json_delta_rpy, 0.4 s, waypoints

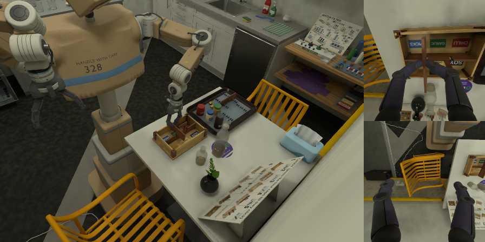R 337 -279 1406, 0 0 -100, 0 100 0, 126, tips 0 -74 146, 0 74 147. L 357 192 1076, 1 -7 -100, -3 100 -7, 0, tips 0 8 145, 0 -8 146. Base. Camera 976 -337 1947, -50 48 -72, 64 77 6

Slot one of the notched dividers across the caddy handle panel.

{"right": {"position": {"x": 0.1, "y": -0.1, "z": -0.1}, "index": {"index_x": 0.0, "index_y": -0.1, "index_z": 0.0}}, "left": {"position": {"x": -1.3, "y": 2.5, "z": -14.4}, "thumb": {"thumb_x": 0.0, "thumb_y": -24.8, "thumb_z": -15.3}, "index": {"index_x": 0.0, "index_y": 37.0, "index_z": -26.0}}, "base": {"forward": -0.1, "left": -0.2, "turn_left": 0.0}}
